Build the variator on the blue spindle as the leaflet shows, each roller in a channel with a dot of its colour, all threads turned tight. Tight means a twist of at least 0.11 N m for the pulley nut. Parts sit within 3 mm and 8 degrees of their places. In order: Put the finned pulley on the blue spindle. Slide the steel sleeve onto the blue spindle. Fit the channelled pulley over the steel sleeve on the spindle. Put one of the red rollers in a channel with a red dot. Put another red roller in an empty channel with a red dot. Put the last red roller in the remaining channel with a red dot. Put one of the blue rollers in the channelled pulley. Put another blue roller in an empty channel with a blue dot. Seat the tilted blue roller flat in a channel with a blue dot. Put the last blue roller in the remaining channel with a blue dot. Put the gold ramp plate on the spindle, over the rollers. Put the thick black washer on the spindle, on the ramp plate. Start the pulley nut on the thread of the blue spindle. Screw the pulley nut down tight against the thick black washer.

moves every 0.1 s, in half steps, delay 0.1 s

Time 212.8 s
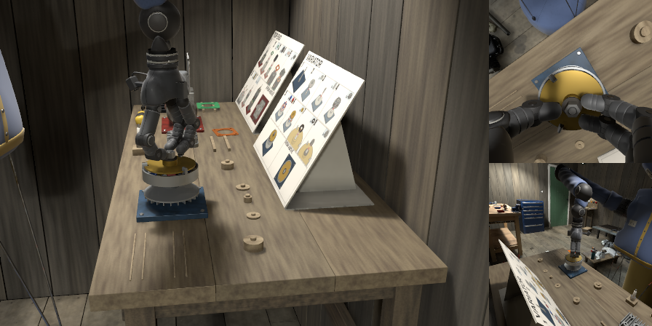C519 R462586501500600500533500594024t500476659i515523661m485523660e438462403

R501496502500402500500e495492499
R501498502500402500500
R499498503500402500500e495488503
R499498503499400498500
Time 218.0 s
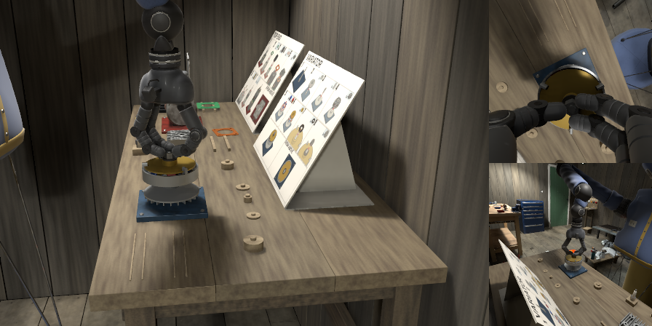C519 R463586501500600500408499539006t500483658i515515660m485509660e437457405

R498498501499538498500
R498498501499536498500e500504496
R498498501500522500500
R498498501500508500500
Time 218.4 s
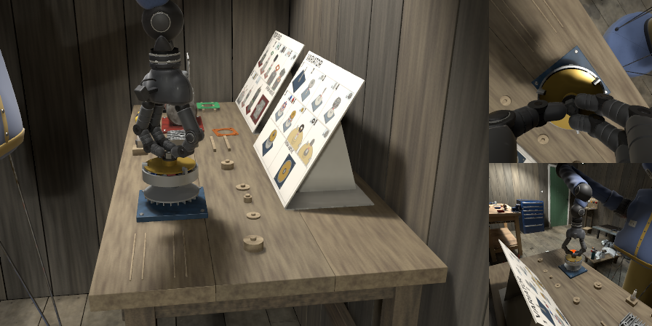C519 R463586501500600500420500560006t500483658i515515660m485509660e437458405

hold
hold
R498498501499516498500
R498498501499532498500
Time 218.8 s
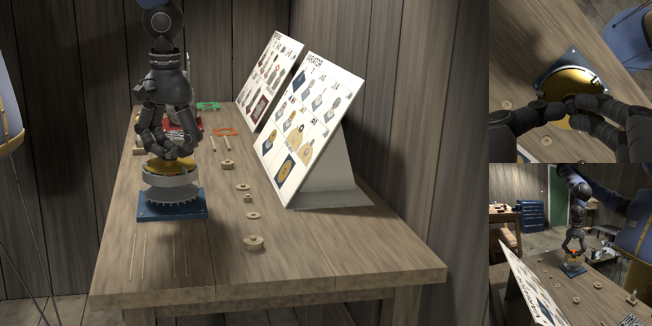C519 R463586501500600500421500562006t500483658i515515660m485509660e437458405

R500498500500538500500
R500498500500536500500t500509495i500490495m500492495e500506493
R498498501500524500500t500507497i500491496m500493496
R498498501t500508496i500490495m500492495
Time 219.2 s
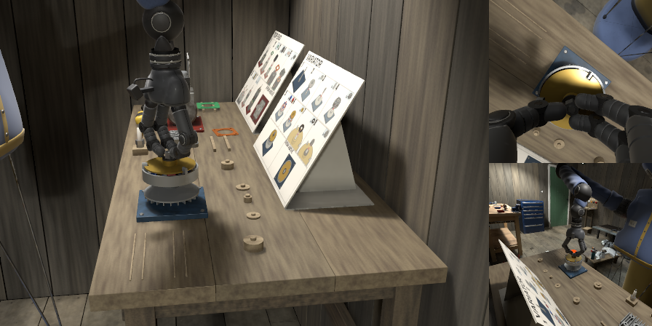C519 R463586501500600500440500580006t500483658i515515660m485509660e437459404

Ri500491495m500493496
Ri500490495m500492495
R498498501499502498500t500510494i500489494m500491494
R498498501499516498500
R498498501500530500500
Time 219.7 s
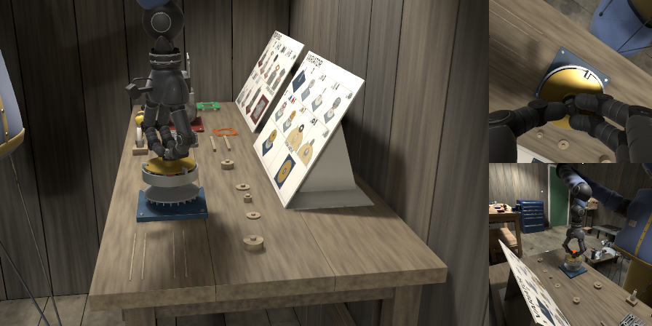C519 R463586501500600500442500582006t500483658i515515660m485509660e437459404

R500498500500536500500t500509496i500490495m500492495
R500498500500536500500t500507497i500491496m500493496e499504494
R498498501499524498500t500508496i500490495m500492495
Rm500491495
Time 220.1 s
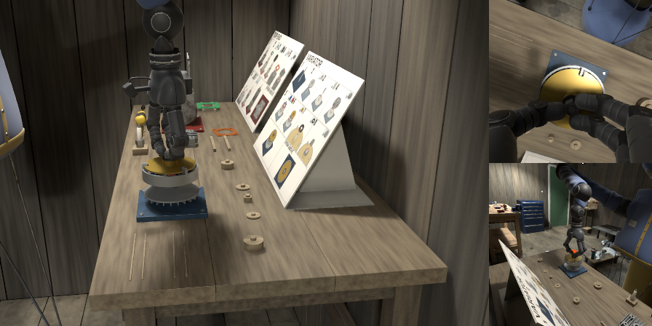C519 R463586501500600500464500593006t500483659i515515661m485509660e437460404

Rt500510494i500489494m500491494
hold
R498498501500504500500t500510495
R498498501500516500500
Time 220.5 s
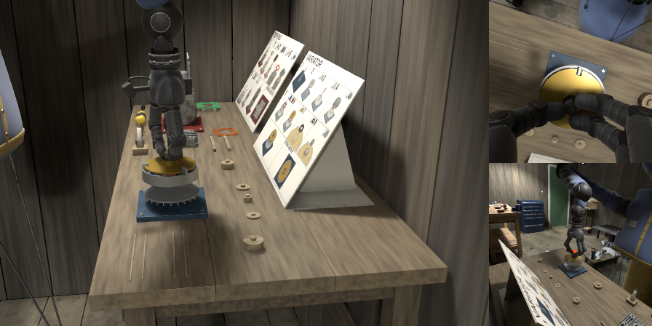C519 R463586501500600500466500594006t500484658i515515660m485509660e437460404

R498498501500530500500
R498498501500538500500
R498498501500536500500
R498498501499524498500
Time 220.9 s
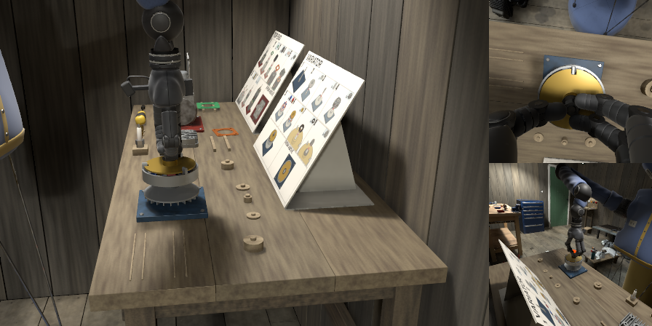C519 R463586501499600500488500599006t500484658i515515660m485509660e437462403

hold
hold
hold
R500498500500516500500
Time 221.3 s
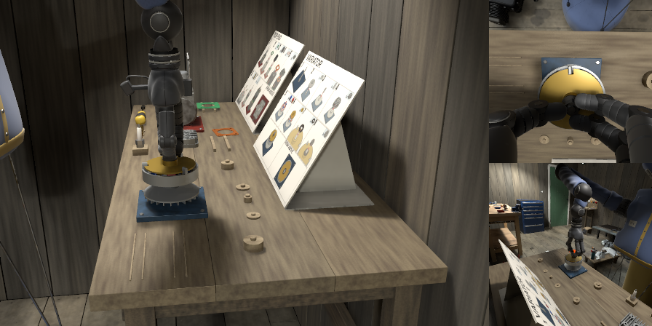C519 R462586501500600500492500600006t500484659i515515660m485509660e438462403

R498498501500532500500e500504496
R497498499500540500500
R498498501500538500500
R500498500500526500500
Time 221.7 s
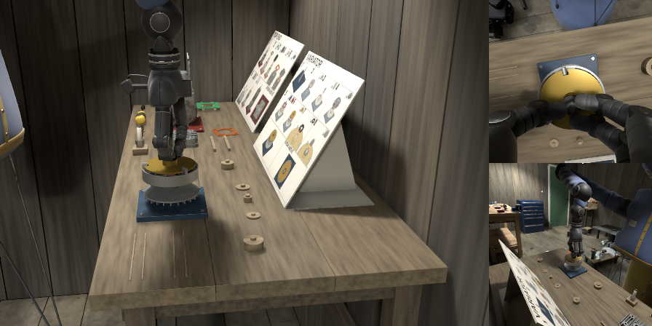C519 R462586501500600500515500599006t500484658i515515660m485509660e438463402

hold
hold
R500498500497512499500
R500498500499522498500
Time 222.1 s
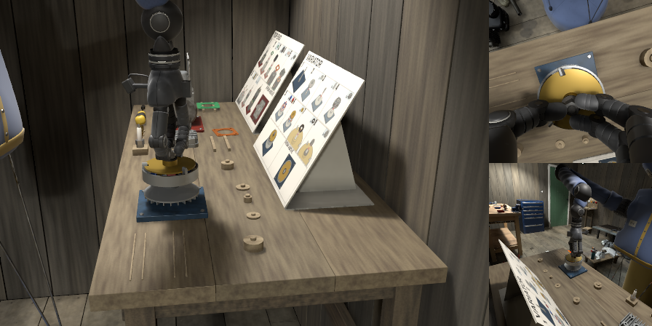C519 R462586501500600500522500598006t500484659i515515661m485510660e438463402

R498498501500526500500e498502497
R499498498500524500500
R500498500498516501500
hold
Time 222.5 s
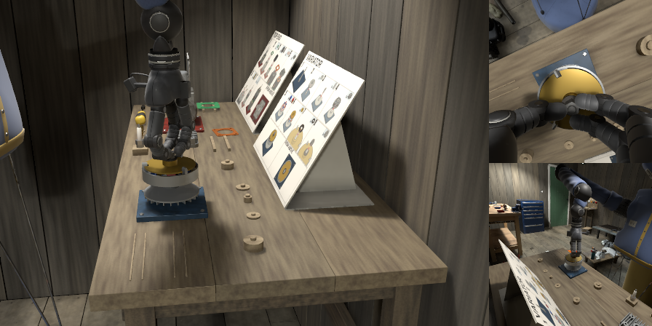C519 R462586501500600500535500594006t500484659i515515661m485510660e438463402

R500498500499504498500
hold
hold
R500498500500512500500
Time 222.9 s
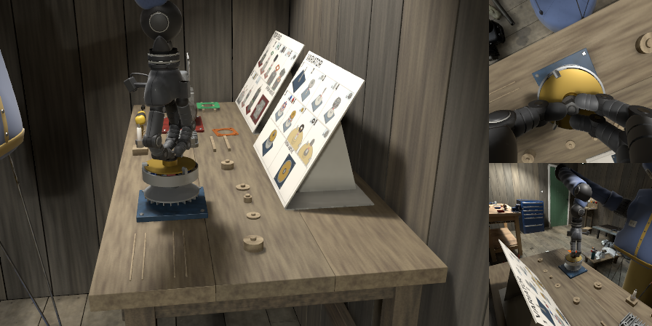C519 R462586501500600500536500593006t500484659i515515661m485510660e438463402

R500498500500522500500
R498498501500528500500
R498498501498526501500
R500498500498518501500
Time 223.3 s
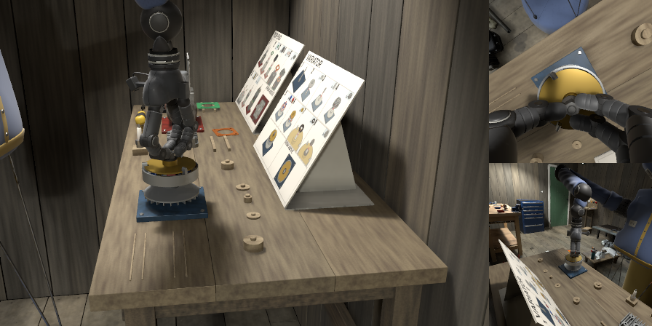C519 R462586501500600500549500587006t500484659i515515661m485510660e438464402

hold
hold
R499498498499514498500
R497498499499522498500
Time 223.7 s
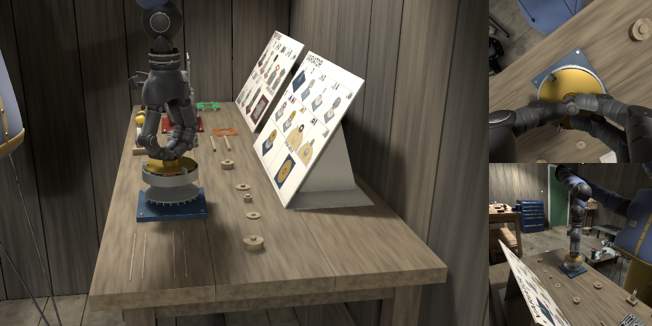C519 R462586501500600500553500585006t500484659i515515661m485510660e438464402

R498498501500528500500e500504496
R498498501500526500500
R498498501500518500500m500489493
hold
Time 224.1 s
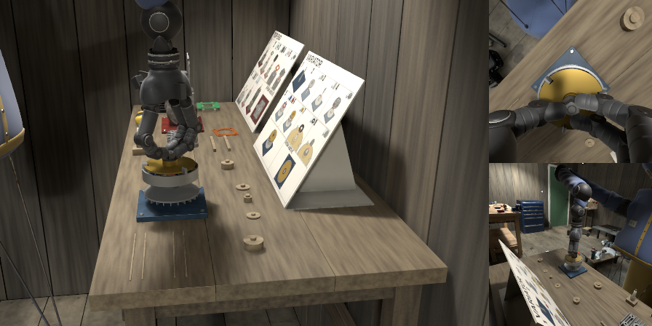C519 R462586501500600500565500576007t500484659i515515661m485511660e438464401

hold
Rt500507497i500491495m500491495
Rt500502499i500497498m500497498
Rt500499500i500501500m500501500
Rt500498500i500502500m500502500
Rt500496500i500503500m500504500
R500498500t500495500i500504500m500505500
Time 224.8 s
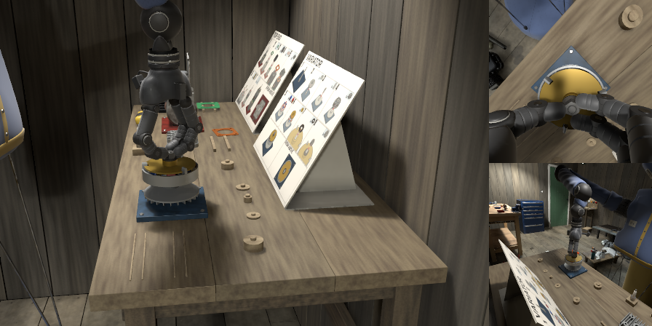C519 R462586500500600500566500576010t500482659i515517661m485512660e438464401

Rt500493500i500508500m500512500
Rt500496500i500508499m500509500
Ri500504499
Ri500500499
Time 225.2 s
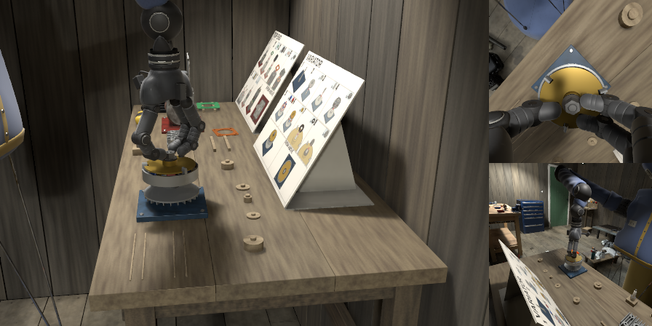C519 R462586500500600500566500575025t500476659i515524660m485522660e438464401

R498498504i500498500
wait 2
Rt500501500
hold
R498496501t500496500i500504500m500504500
R498482501t500488500i500513501m500513501
R497466502t500485507i500517509m500517509
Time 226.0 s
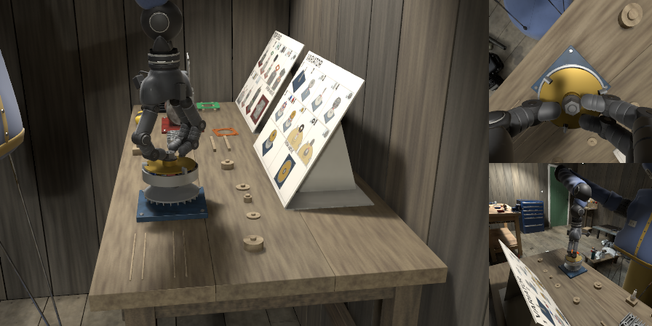C519 R462586500500600500566500575028t500474659i515525660m485525660e438464401

R498448504t500487508e478458502
R499436503e464426510
R497420502e455422506
R489412502t500499501e456440496
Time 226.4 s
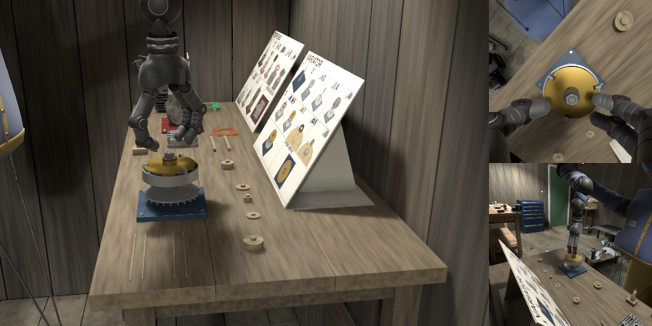C519 R462575500500600500566500575059t500459667i515540669m485540669e431451403

R475414497t500497502
R464426494t500499500
R455448492t500501499
R457466495t500501499
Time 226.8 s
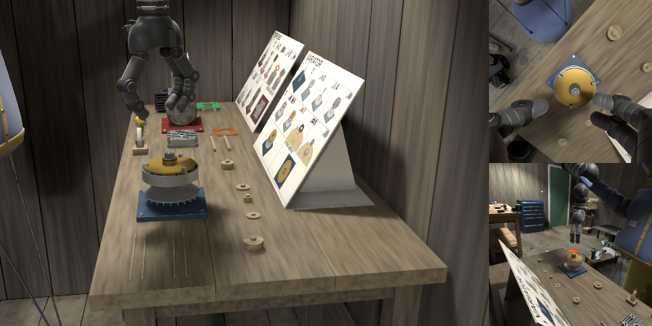C519 R457558499500600501566499575061t500457668i515541669m485541669e422443399

R473482498
hold
hold
hold
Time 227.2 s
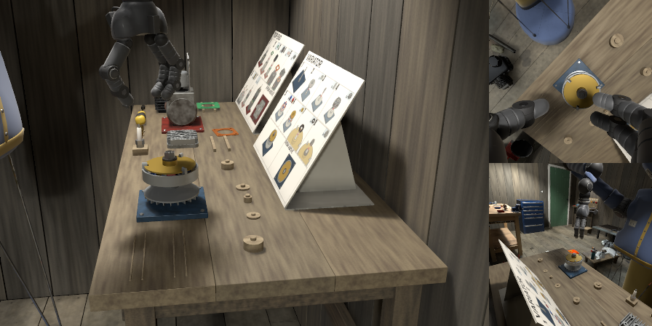C519 R452555498500600500566500575060t500458668i515541669m485541669e420442398

hold
hold
hold
hold
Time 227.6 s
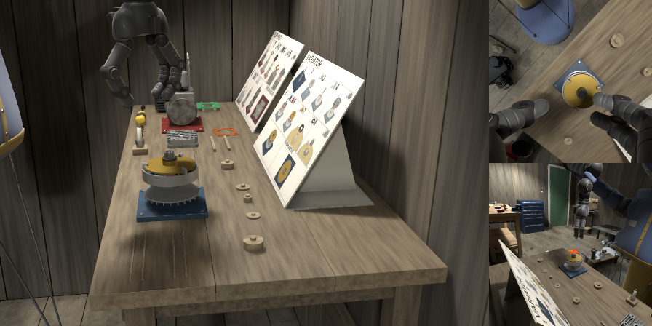C519 R452555498500600500566500575060t500458668i515541669m485541669e420442398

hold
hold
hold
hold
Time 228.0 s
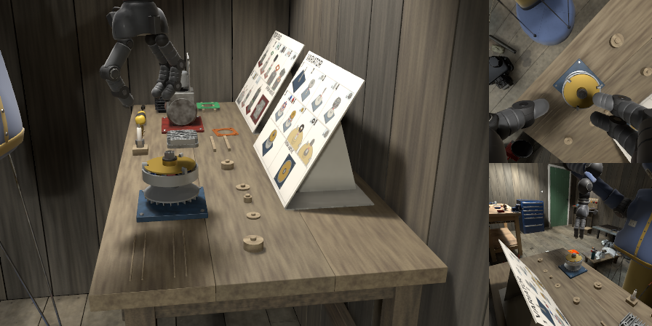C519 R452555498500600500566500575060t500458668i515541669m485541669e420442398

done
